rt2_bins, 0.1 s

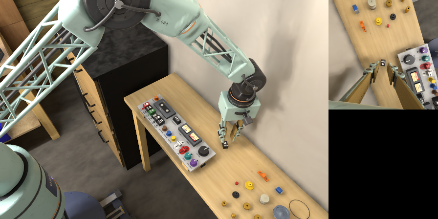R 842 -297 84, 0 0 -100, -89 45 0, 32. Base. Camera 331 -625 947, 33 54 -78, 84 -55 -2

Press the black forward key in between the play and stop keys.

0 128 128 120 128 128 128 208 128 128 128
